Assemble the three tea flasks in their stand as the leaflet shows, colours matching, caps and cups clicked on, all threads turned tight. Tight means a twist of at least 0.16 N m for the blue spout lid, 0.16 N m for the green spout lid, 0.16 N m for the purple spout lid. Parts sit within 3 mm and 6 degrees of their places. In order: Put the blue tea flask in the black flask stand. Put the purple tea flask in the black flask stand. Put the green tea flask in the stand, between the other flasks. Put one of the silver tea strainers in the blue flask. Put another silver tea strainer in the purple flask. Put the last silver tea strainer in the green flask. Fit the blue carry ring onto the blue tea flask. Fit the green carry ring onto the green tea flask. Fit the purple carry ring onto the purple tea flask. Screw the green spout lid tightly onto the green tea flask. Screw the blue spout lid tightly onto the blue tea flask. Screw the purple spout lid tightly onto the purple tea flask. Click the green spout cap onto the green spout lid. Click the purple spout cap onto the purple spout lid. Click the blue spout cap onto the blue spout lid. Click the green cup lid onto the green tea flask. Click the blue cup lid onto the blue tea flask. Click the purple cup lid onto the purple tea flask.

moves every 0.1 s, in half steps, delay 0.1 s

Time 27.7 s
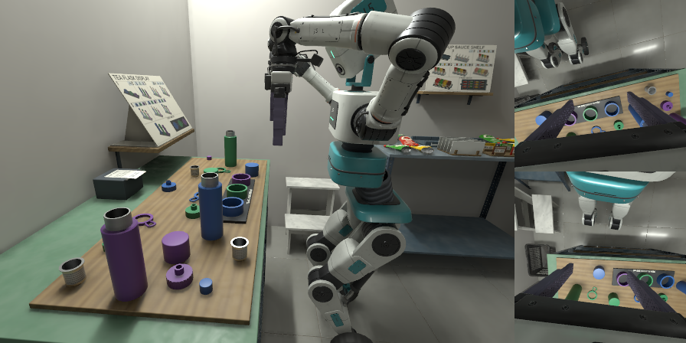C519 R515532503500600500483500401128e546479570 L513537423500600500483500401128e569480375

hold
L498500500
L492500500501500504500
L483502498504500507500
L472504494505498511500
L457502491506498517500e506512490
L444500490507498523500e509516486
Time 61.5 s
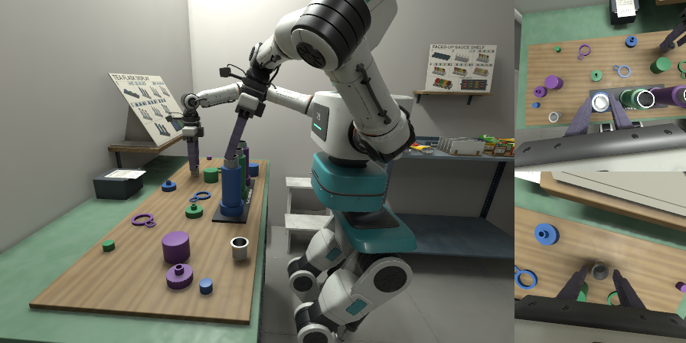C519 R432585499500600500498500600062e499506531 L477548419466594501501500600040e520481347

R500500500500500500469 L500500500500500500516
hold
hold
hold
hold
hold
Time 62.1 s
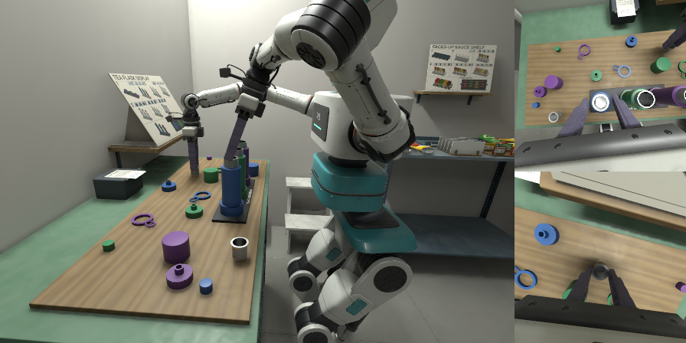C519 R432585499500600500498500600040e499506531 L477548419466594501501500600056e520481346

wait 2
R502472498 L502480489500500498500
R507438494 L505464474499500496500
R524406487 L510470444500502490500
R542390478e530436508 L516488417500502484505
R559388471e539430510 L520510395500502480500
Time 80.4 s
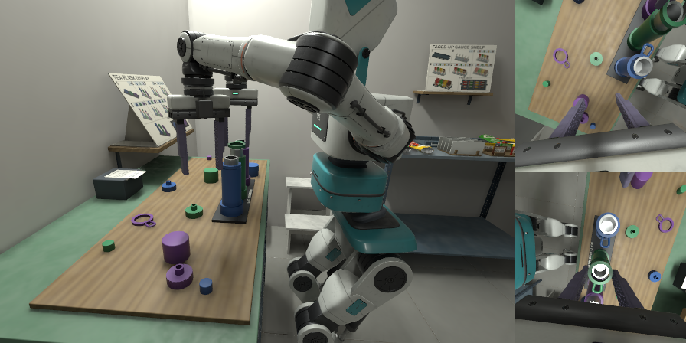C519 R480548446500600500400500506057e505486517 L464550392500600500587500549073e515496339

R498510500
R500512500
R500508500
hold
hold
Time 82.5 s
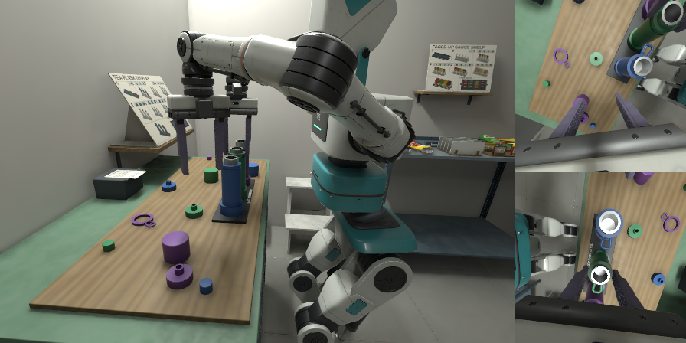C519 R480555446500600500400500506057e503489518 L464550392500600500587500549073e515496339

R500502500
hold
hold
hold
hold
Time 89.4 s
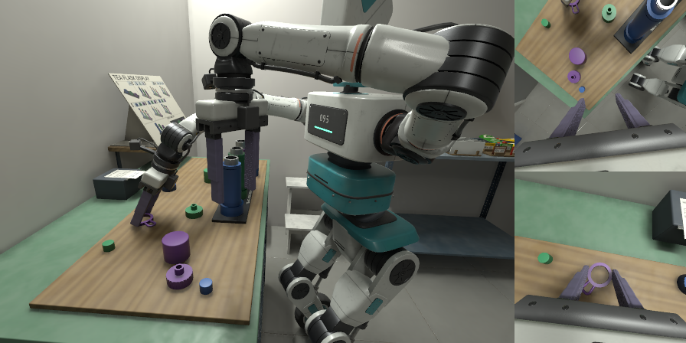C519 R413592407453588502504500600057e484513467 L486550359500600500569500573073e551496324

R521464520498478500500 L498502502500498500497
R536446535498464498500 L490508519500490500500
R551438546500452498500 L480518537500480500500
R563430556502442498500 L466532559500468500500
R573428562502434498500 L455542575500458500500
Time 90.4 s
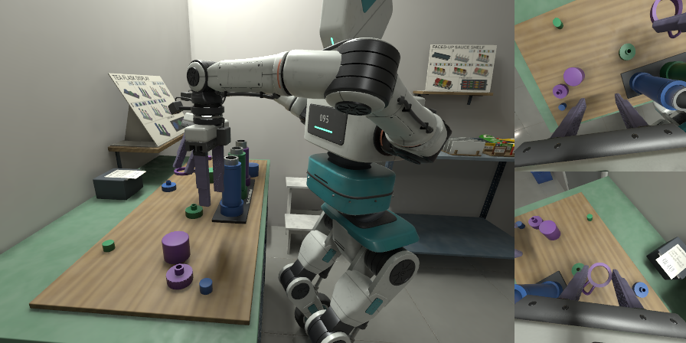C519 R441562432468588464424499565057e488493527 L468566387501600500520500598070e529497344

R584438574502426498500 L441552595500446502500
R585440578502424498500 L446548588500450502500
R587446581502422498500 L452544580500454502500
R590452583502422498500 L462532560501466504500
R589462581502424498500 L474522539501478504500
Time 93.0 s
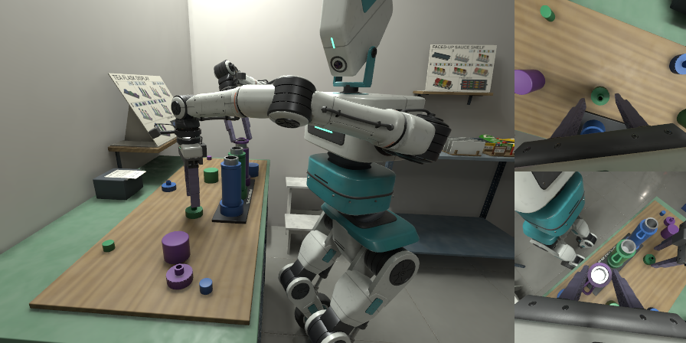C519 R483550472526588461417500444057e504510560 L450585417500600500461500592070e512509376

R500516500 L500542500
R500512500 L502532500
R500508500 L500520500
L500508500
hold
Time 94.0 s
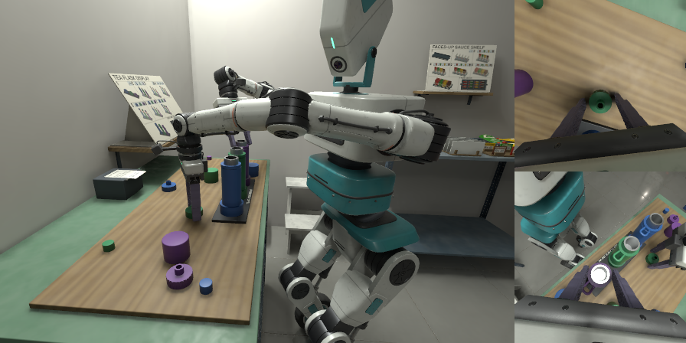C519 R483554472526588461417500444057e504511560 L450594417500600500461500592070e511513376

hold
hold
hold
hold
R500472500 L500472502
R498448498 L500440502500498500500
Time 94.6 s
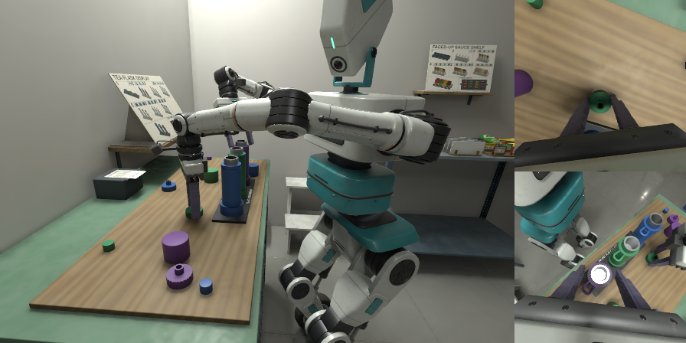C519 R483553472526588461417500444074e505511560 L450593417500600500461500592050e511513376

R492446492495494497500 L505406503500492502500
R481454480490484492500e475476471 L510386508500486500500
R463470463484472485500 L516376515500476498500
R450486450477462480500 L524376523500462498500
R441510445476458475500 L534384533500444500500
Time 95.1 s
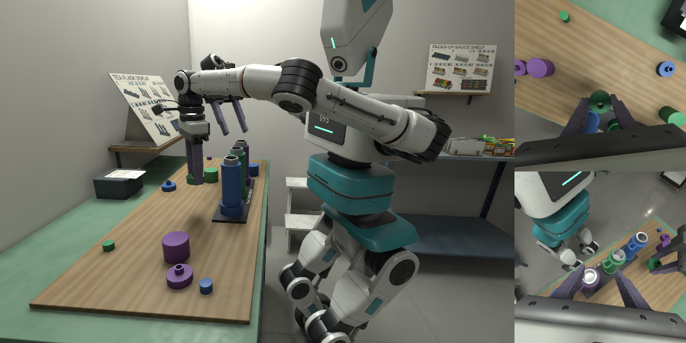C519 R475541465543580458430500429074e494506548 L453561421499600500444500583050e516497378

R441532445478458472500 L546396541500430500500
R456564457483468477500 L554418550500418498500
R474590473489480486500 L559440555502408498500e531448528
R493598485492490492500e482546473 L562466560502404498500e532452524
R508596490494498493500 L562486558500404500500
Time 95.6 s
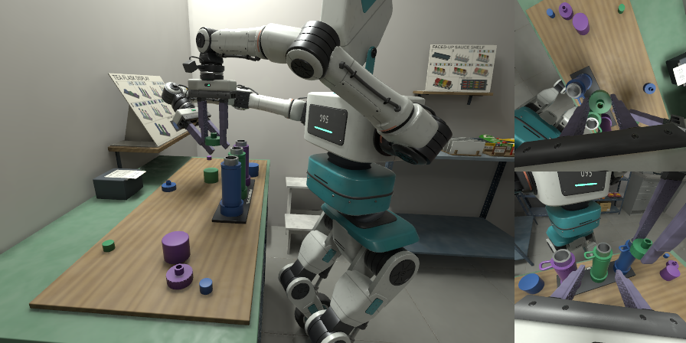C519 R466559454568563462452500413074e479517526 L468540435499600500402499517050e524481385

R520584487494500489500 L557506553500408500500
R528572486493500485500 L550518548502416500500
R544554476493502487500 L537526537502438498500
R556536467494502491500 L526526523502460498500
R554524468497500495500 L512518510502480500500
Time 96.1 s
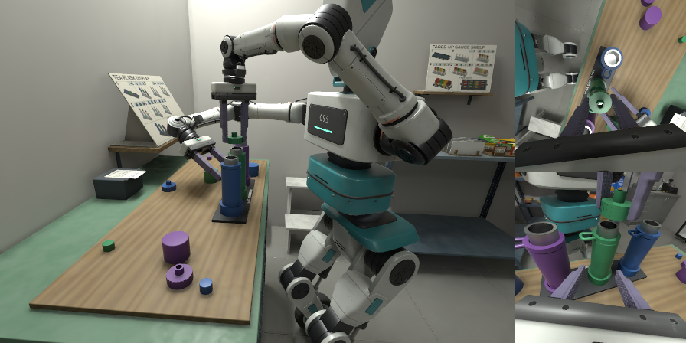C519 R476576449574552459451500413074e479529528 L480545446500600499412500453050e529475390

R545516474497500495500e504506509 L502506502
R526510486
R507502496
hold
R500500500
R500500500500500500472
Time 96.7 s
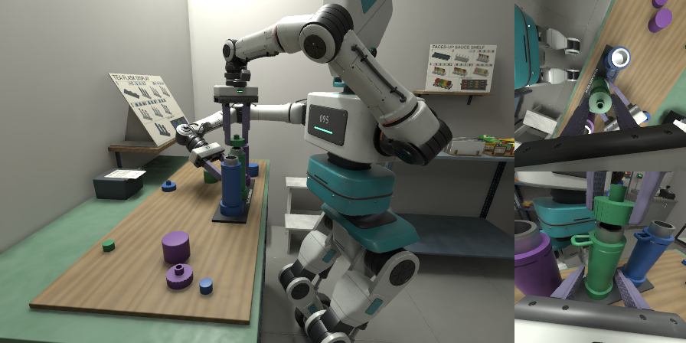C519 R482578445576550458451500413074e480530529 L480546446500600500413500450050e529475389

hold
hold
hold
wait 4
L500508502
L502516502
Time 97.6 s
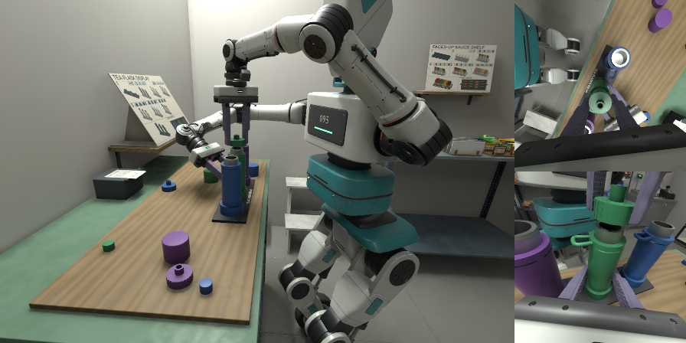C519 R482578445576550458451500413057e480530529 L480546446500600500413500450050e529475389

L502518500
L500514500500506500500
L498508500500532500500
L500504500500564500500
L500504500500588500500
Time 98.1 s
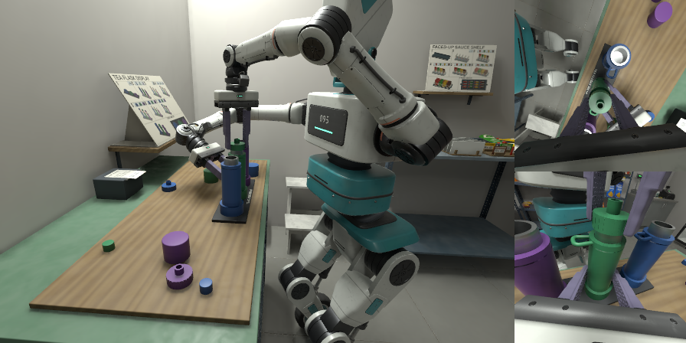C519 R482578445576550458451500413057e480530529 L480549447500600500406500466050e527477388

L500504500500602500500
L500504500500606500500
L500504500500608500500
L500504500500608500500
L500504500500606500500
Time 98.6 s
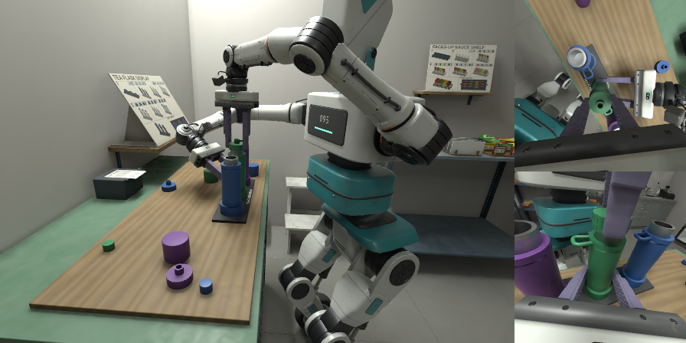C519 R482578445576550458451500413057e480530529 L481549447500600500419500558050e523484385

L500504500500606500500
L500504500500608500500
L500504500500608500500
L500504500500606500500e489516496
L500504500500606500500
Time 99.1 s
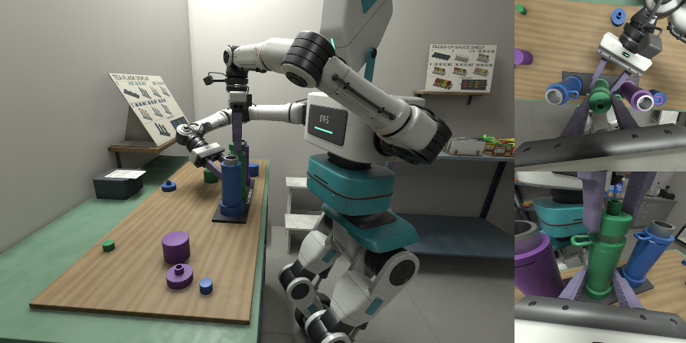C519 R482578445576550458451500413057e480530529 L481549447500600500496500600050e520489383

L500504500500608500500
L500504500500608498500
L500504500500606498500
L500504500500606500500
L500504500500608500500
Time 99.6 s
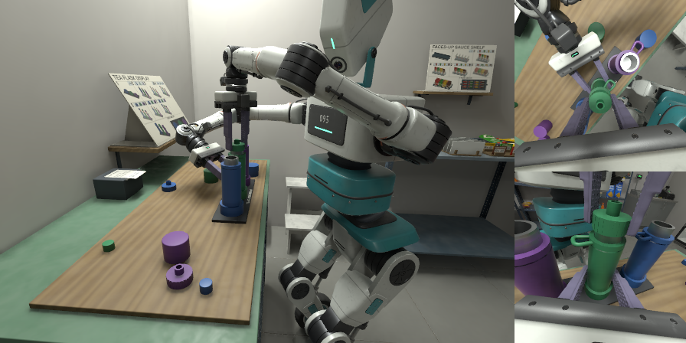C519 R482578445576550458451500413057e480530529 L480550447500600500582500557050e517493382

L500504500500608500500
L500504500500606500500
L500504500500606500500
L500504500500608500500
L500504500500608500500e498498502
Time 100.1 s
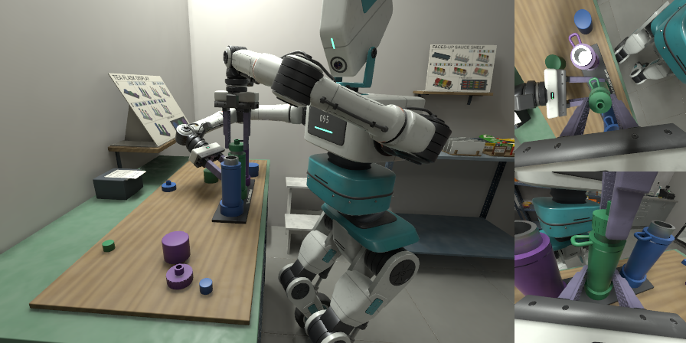C519 R482578445576550458451500413057e480530529 L480550446500600500592500461050e515498381

L500504500500606500500e502490502
L500504500500606500500
L500504500498608500500
L500504500498608500500e500496502
L500504500500606500500
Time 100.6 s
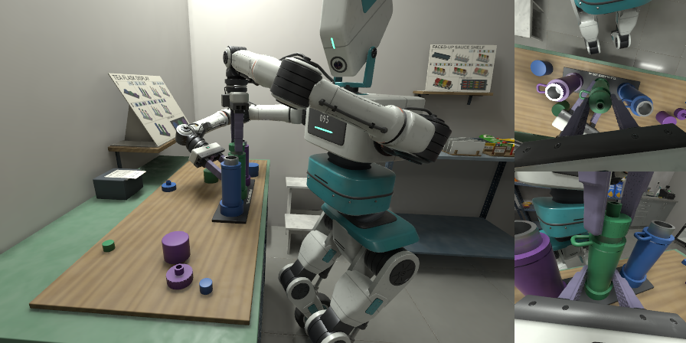C519 R482578445576550458451500413057e480530529 L480550447500600500505500400050e515498382

L500504500500606500500
L500504500500606500500
L500504500498596500500
L500504500498580500500
L500504500500548500500
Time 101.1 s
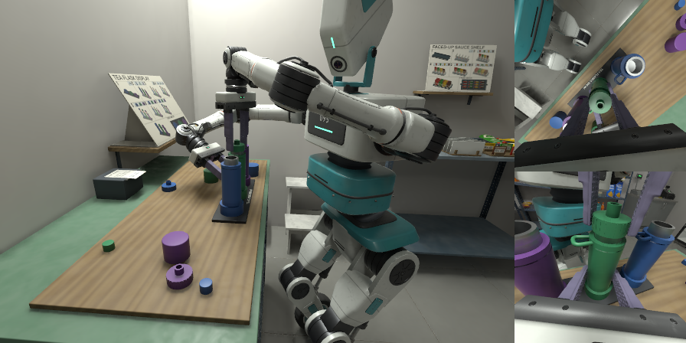C519 R482578445576550458451500413057e480529529 L481550447500600500422500437050e514501382

hold
hold
hold
L500504500500500500510
L500504500500500500508
hold
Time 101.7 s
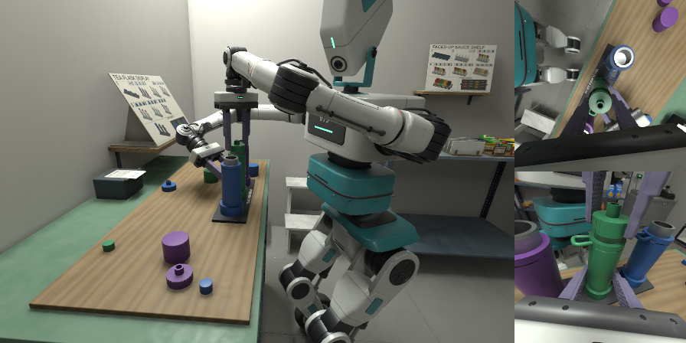C519 R482578445576550458451500413057e480529529 L480550447500600500414500448050e514502382

hold
hold
hold
L500498500500482500500
L500498500500450500500e506486499
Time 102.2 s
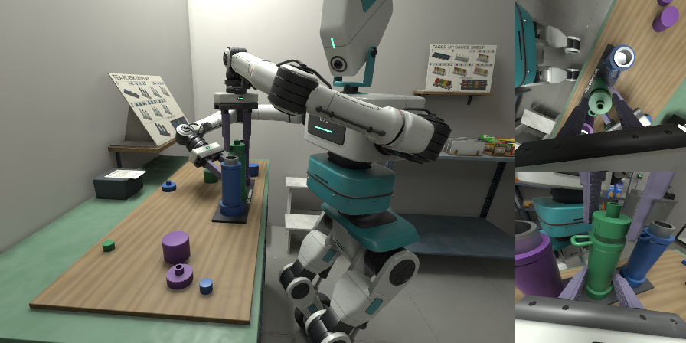C519 R482578445576550458451500413057e480530529 L480551446500600500415500447058e514502382

L500500500500422500500
L500500500500404500500
L500500500500396500500
L500500500500396500500
L500500500500396500500
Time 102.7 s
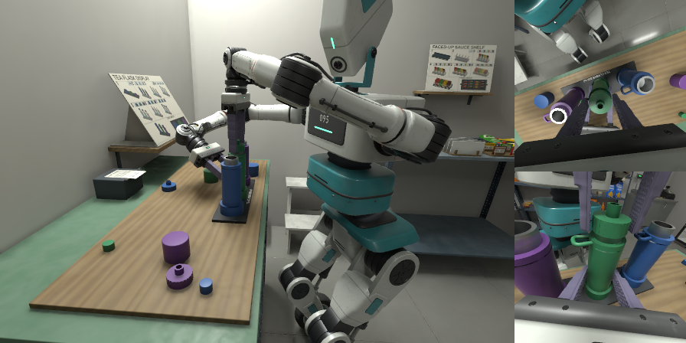C519 R482578445576550458451500413057e480530529 L481550447500600500491500400058e515498382

L500500500500394500500
L500500500502394500500
L500500500500394500500e510478500
L500500500500394500500
L500498502500394500500
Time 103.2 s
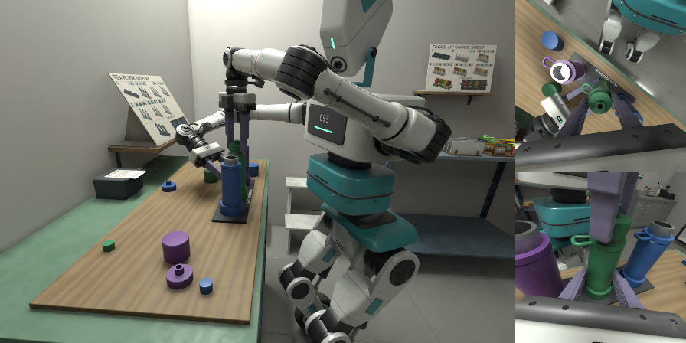C519 R482578445576550458451500413057e480530529 L480551446500600500573500432058e517494382

L500500500502396500500
L500500500500396500500
L500500500500394500500
L500500502500394502500e513476503
L500500500500394502500
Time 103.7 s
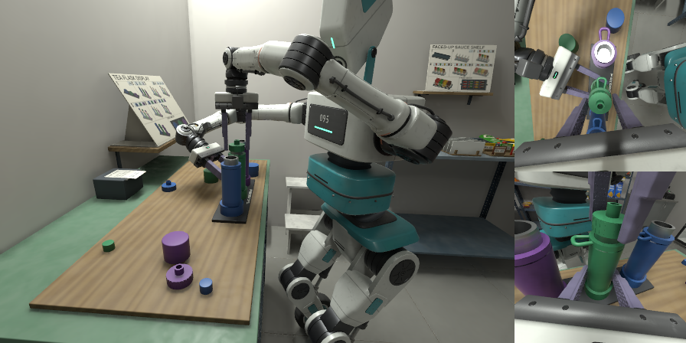C519 R482578445576550458451500413057e480530529 L480551447500600500597500526058e519489383

L500500500500394500500
L500500500500396500500
L500500500500396500500e516476509
L500500500502394500500
L500500500500394500500
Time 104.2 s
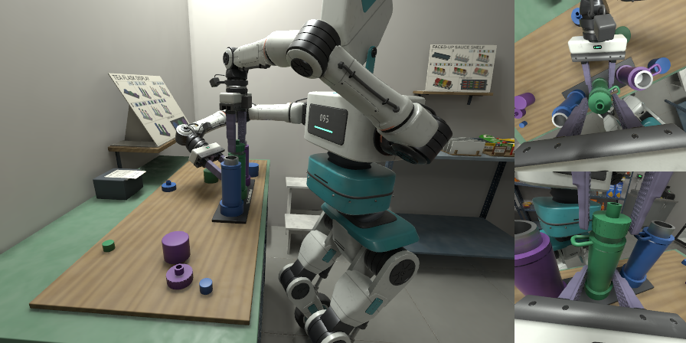C519 R482578445576550458451500413057e480530529 L481551447500600500520500598058e524482385

L500500498500396500500
L500498500500396502500
L500498500500394502500e522474518
L500500500500394500500
L500500500500396500500
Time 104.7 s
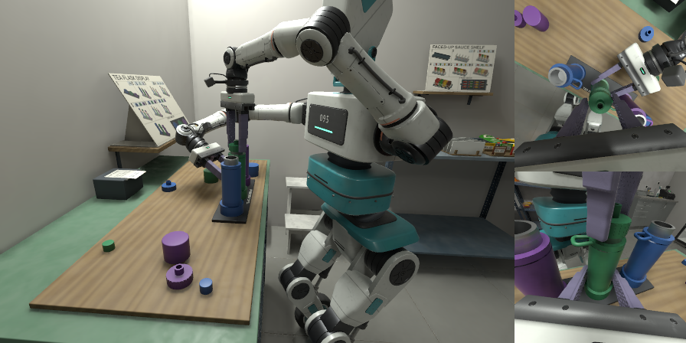C519 R482578445576550458451500413057e480530529 L481550447500600500435500576058e528477388

L500500500500396500500
L500500500500394500500e508492510
L500500500500394500500e498500500
L500500500502400500500e498502498
L500500500502412500500e500500502
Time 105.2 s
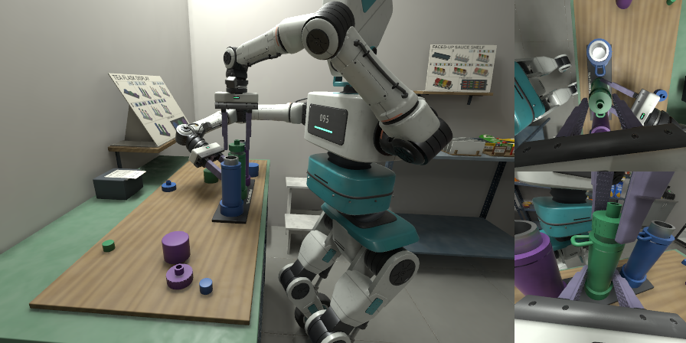C519 R482578445576550458451500413057e480530529 L480550447500600500401500486058e531474391

L500500500500438500500
L500500500500472500500
hold
hold
L500500500500500500485
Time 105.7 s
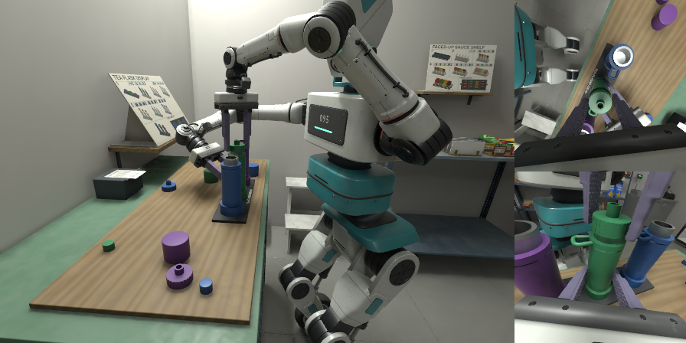C519 R482578445576550458451500413057e480530529 L480550447500600500413500450058e532473392

hold
hold
hold
hold
hold
L500500500500518500500
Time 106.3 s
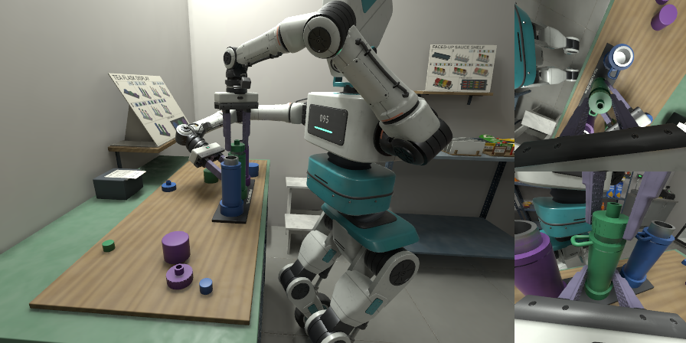C519 R482578445576550458451500413057e480530529 L480550447500600500413500450050e532473392

L500500500500552500500
L500500500500580500490
L500500500500596500500
L500500500500604500500
L500500500500606500500
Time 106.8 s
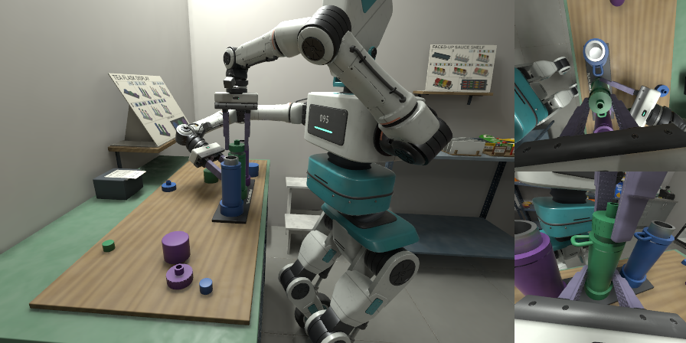C519 R482578445576550458451500413057e480530529 L480551447500600500401500513050e528476389

L500500498498606500500
L500500500498608500500
L500500500500608500500
L500500500500606500500
L500500500500606500500
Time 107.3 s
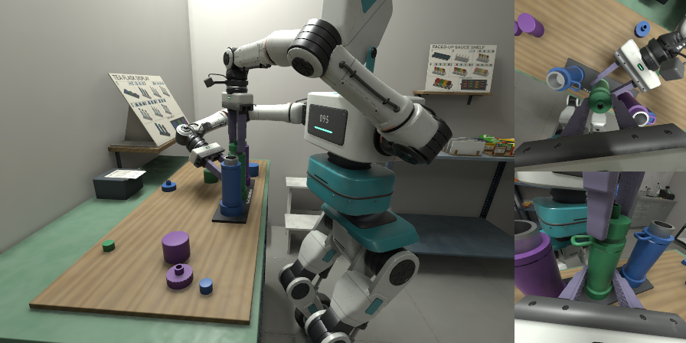C519 R482578445576550458451500413057e480530529 L481551447500600500459500591050e523483385

L500500500500608500500
L500500500500608500500
L500500500500608500500
L500500500500608500500
L500500500500606500500
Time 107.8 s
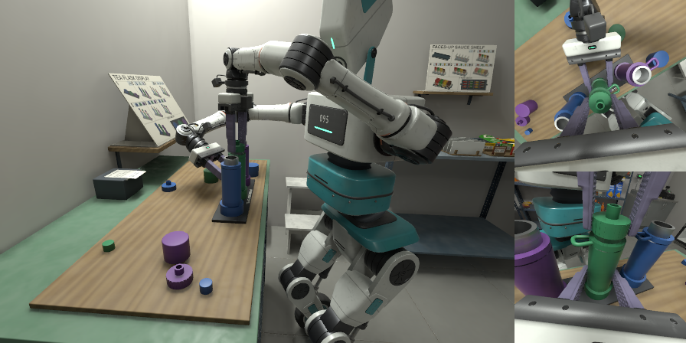C519 R482578445576550458451500413057e480530529 L481551447500600500565500576050e519491382

L500500500500606500500
L500500500500608500500e492514500
L500500500500608500500
L500500502500608500500
L500500500500600500500
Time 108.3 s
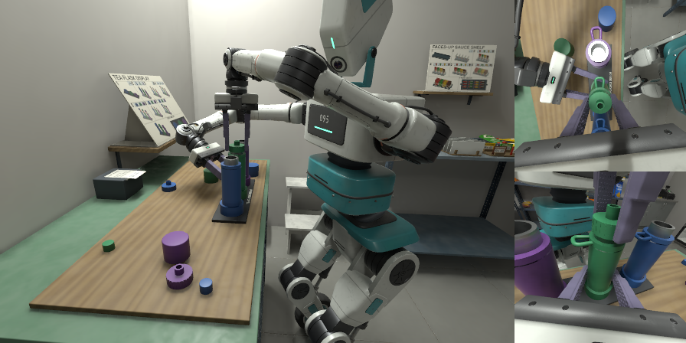C519 R482578445576550458451500413057e480530529 L480551446500600500599500483050e516496381

L500500500500590500500
L500500500500564500500
L500500502500530500500
hold
hold
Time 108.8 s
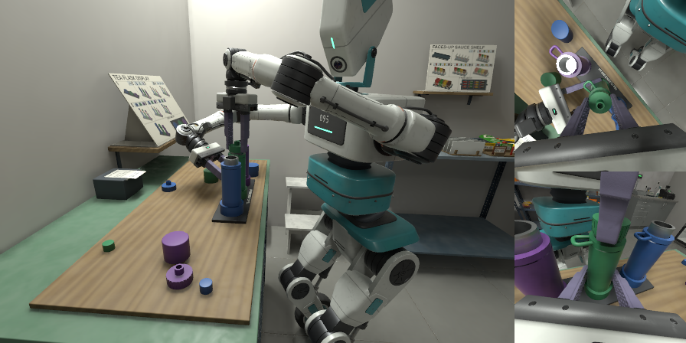C519 R482578445576550458451500413057e480530529 L480551446500600500580500440050e515498381

hold
hold
L500500500500500500510
L500500500500500500508
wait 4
L500500500500494500500
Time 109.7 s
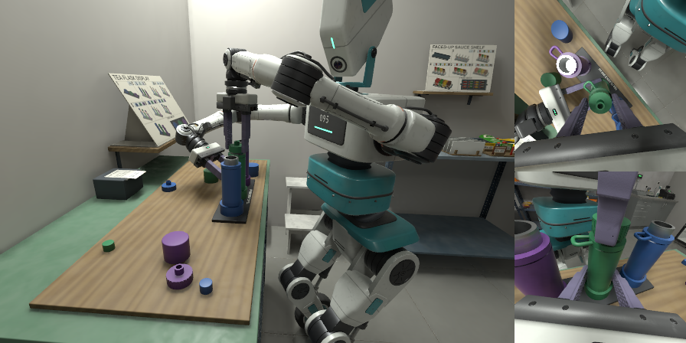C519 R482578445576550458451500413057e480530529 L480551447500600500580500440058e515498381

L500500500500466500500
L500500500500434500500
L500500500500410500500
L500500500500398500500
L500500500500394500500e512476499
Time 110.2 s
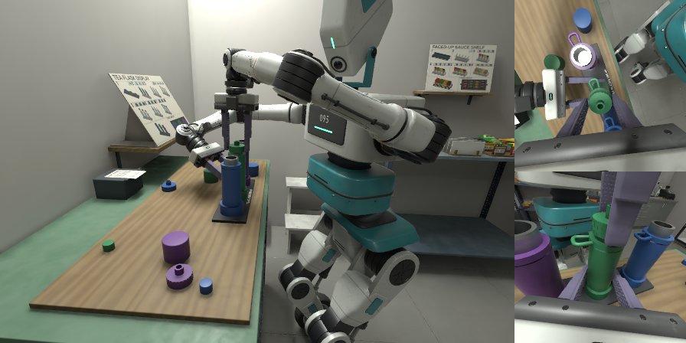C519 R482578445576550458451500413057e480530529 L480551447500600500600500490058e516495382

L500500500500394500500
L500498500500392502500
L500500500500392502500
L500500500502394500500
L500500500502394500500
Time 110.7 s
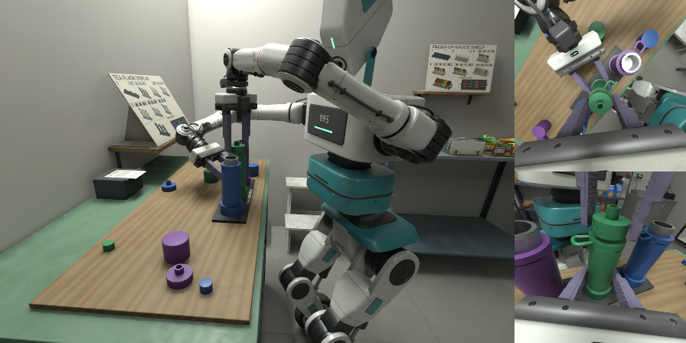C519 R482578445576550458451500413057e480530529 L480551447500600500560500580058e519489382

L500500500500392500500
L500500500500392500500
L500500500500394500500
L502500500500394500500
L500498500500392500500e519472512
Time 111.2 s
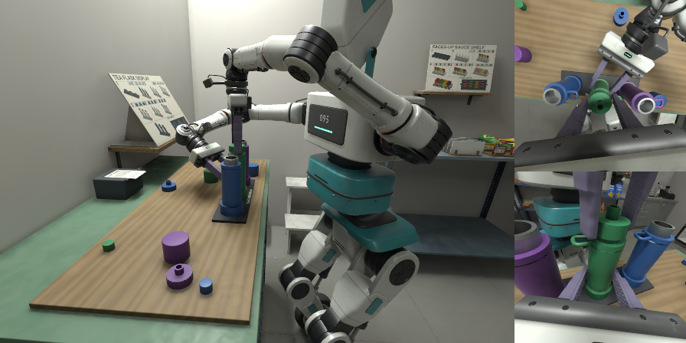C519 R482578445576550458451500413057e480530529 L480551447500600500473500596058e522485384

L500498500500392500500
L500500500500394500500
L500500500500394500500
L500500500500394500500
L500500500500394500500
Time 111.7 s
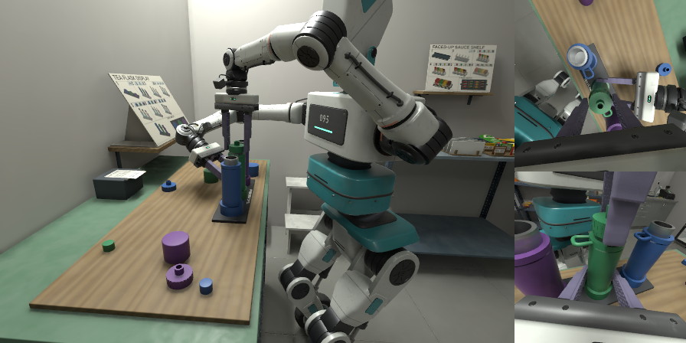C519 R482578445576550458451500413057e480530529 L480551447500600500401500516058e527477388

L500500500500404500500
L500498500500420500500
L500500500500454500500
hold
L500500500500498500500
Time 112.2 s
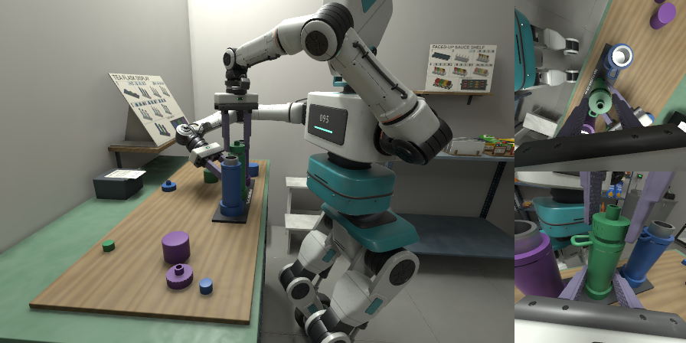C519 R482578445576550458451500413057e480530529 L480551447500600500413500450058e530474391

L500500500500500500485
hold
hold
hold
L500500500500506500500
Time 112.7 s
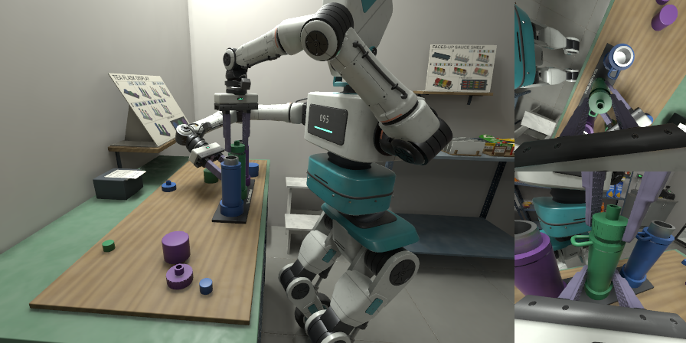C519 R482578445576550458451500413057e480530529 L480551447500600500413500450050e530474391

L500500500500534500500
L500500500500566500490
L500500500500588500500
L500500500500602500500
L500500500500606500500
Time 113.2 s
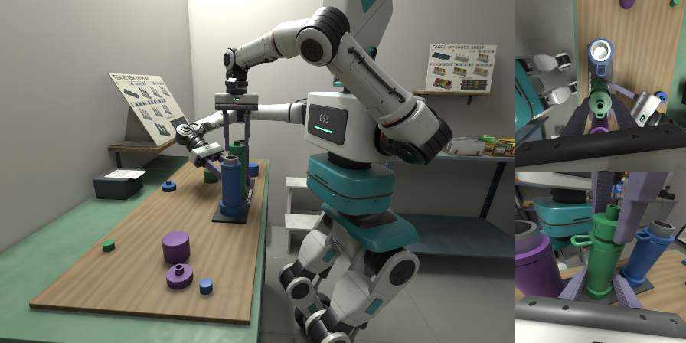C519 R482578445576550458451500413057e480530529 L480551447500600500401500512050e527478388

L500500500500606500500
L500500500500606500500
L500500500500606500500
L500500500500606500500e488518492
L500500500500606500500
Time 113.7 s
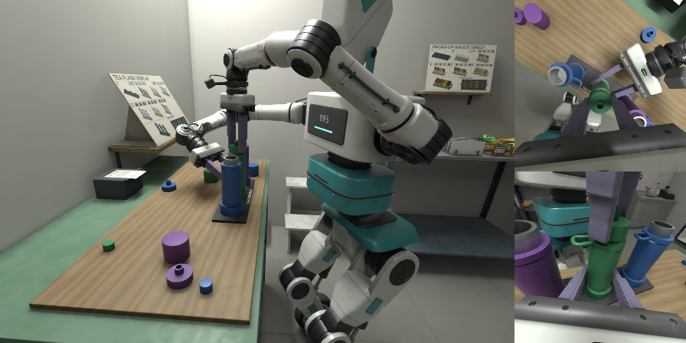C519 R482578445576550458451500413057e480530529 L480551447500600500449500586050e523483384

L500500500500606500500
L500500500500608500500
L500500500500608500500
L500500500500606500500
L500500500500606500500
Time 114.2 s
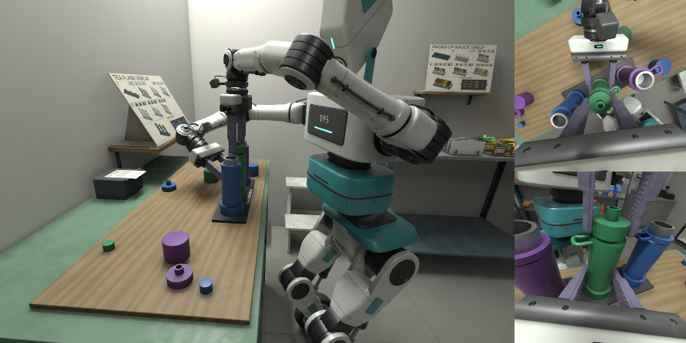C519 R482578445576550458451500413057e480530529 L481552447500600500556500583050e519490382

L500500500500606500500
L500500500500606500500
L500500500500606500500
L500500500500608500500
L500500502498606500500e495510503
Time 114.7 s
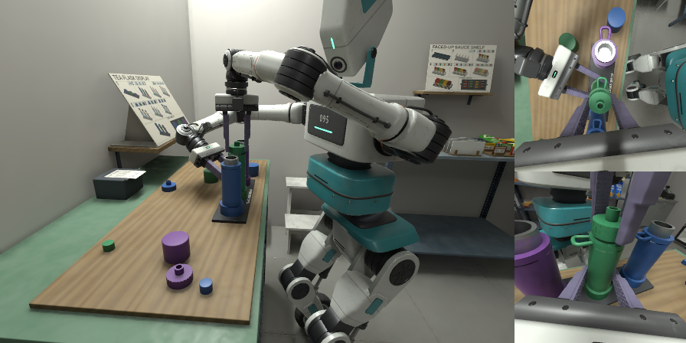C519 R482578445576550458451500413057e480530529 L480552446500600500600500496050e516496381

L500500502498596500500
L500500500500580500500
L500500500500546500500
hold
L500500502500502500500
